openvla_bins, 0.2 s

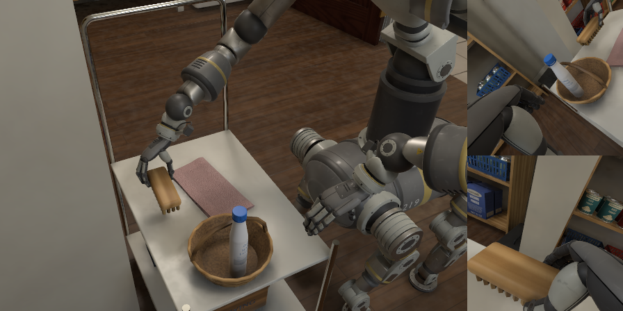R -201 65 1196, 15 93 33, -90 26 -34, 50, tips 14 6 105, 18 69 105, 3 69 105, -11 70 102, -23 69 92. L 199 134 919, -2 77 64, 98 -12 18, 81, tips 13 10 103, 18 -89 104, 3 -90 105, -11 -90 102, -24 -88 86. Camera 1366, 2 -77 -64

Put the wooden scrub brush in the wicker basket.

145 119 106 146 123 136 113 128 128 128 128 128 128 128 128 128 128 128 128 128 128 128 128 128 128 128 128 128 255 128 128 128 128 128 128 128 128 128 128 128 128 128 128 128
